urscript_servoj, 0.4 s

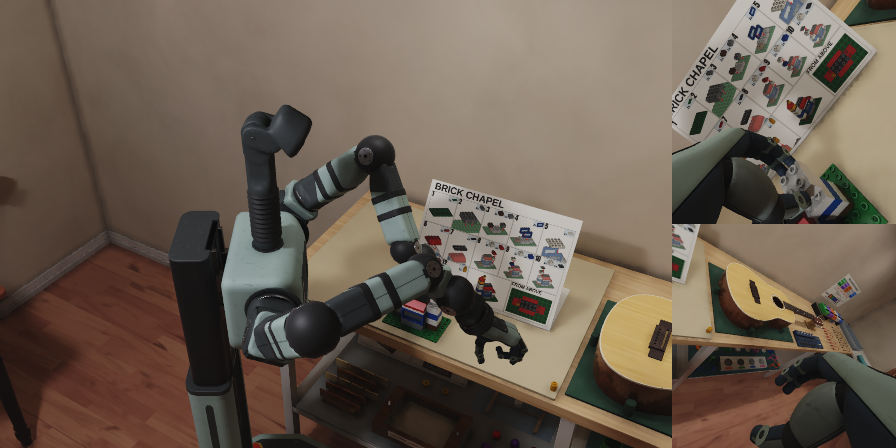R joints 159 44 40 104 57 -17 -39, 512 -272 331, 0 0 -100, 100 8 0, 46, tips 13 10 104, 20 68 106, 5 69 106, -8 34 55. L joints 136 -6 40 114 64 -15 68, 459 140 134, 1 0 -100, -52 -85 -1, 26, tips 12 -20 104, 20 -58 105, 5 -58 105, -8 -36 47. Torso joints 701. Base. Camera 238 -1236 1335, -2 81 -58, 100 1 -2
servoj([2.7837, 0.7644, 0.7041, 1.8187, 1.0008, -0.3049, -0.6735]) # right
rq_move(111) # right
set_thumb([0.013, 0.010, 0.104]) # right
set_index([0.020, 0.068, 0.106]) # right
set_middle([0.005, 0.069, 0.106]) # right
set_ring([-0.008, 0.034, 0.055]) # right
servoj([2.3806, -0.1023, 0.7021, 1.9819, 1.1166, -0.2600, 1.1849]) # left
rq_move(174) # left
set_thumb([0.012, -0.020, 0.104]) # left
set_index([0.020, -0.058, 0.105]) # left
set_middle([0.005, -0.058, 0.105]) # left
set_ring([-0.008, -0.036, 0.047]) # left
set_torso([0.701])
set_base([0.000, 0.000, 0.0000])

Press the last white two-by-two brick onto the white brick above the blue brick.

rq_move(110) # right
set_ring([-0.008, 0.034, 0.056]) # right
servoj([2.3605, -0.1092, 0.6965, 2.0042, 1.1186, -0.2418, 1.2202]) # left
rq_move(221) # left
set_thumb([0.016, -0.048, 0.093]) # left
set_index([0.018, -0.042, 0.101]) # left
set_middle([0.004, -0.043, 0.100]) # left
set_ring([-0.008, -0.036, 0.046]) # left
set_base([0.000, 0.000, 0.0001])
